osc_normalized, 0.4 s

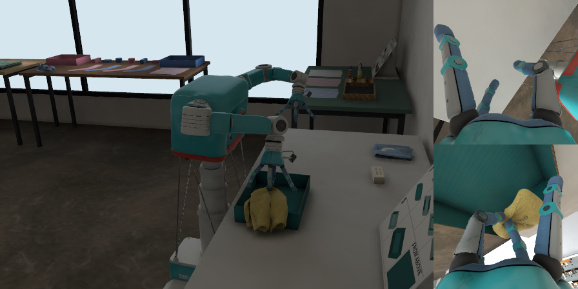R 391 -459 101, 1 -38 -93, 3 -93 38, 0, tips 0 -10 121, 83 0 119, 0 2 124, -75 0 122. L 346 286 118, 3 -57 -82, 6 -82 58, 40, tips 0 26 123, 92 0 112, 0 -27 123, -96 0 108. Base. Camera 699 -1791 781, -33 88 -35, 94 34 -4

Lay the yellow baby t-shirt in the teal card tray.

[-0.004, 0.068, -0.046, 0.000, 0.000, 0.000, 1.00, 0.000, 0.000, 0.000, 0.000, 0.000, 0.000, 0.000, 0.000, 0.000, 0.000, 0.000, 0.000, 0.000, 0.000, 0.000, 0.000, 0.000, 0.000, 0.37, 0.000, 0.000, 0.000, 0.000, 0.000, 0.000, 0.000, 0.000, 0.000, 0.000, 0.000, 0.000, 0.000, 0.000, 0.000]
